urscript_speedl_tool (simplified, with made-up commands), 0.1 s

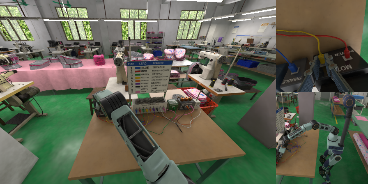R -299 645 641, -5 94 34, -99 -1 -11, 17. Base. Head -6 32. Camera 722, 0 53 85, 100 0 0

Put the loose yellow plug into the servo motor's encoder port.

speedl(in_tool([-0.038, -0.001, 0.018, 0.00, 0.00, 0.00]), a=5)
rq_move(255)
set_base([0.000, 0.000, 0.00])
set_head([0.00, 0.00])
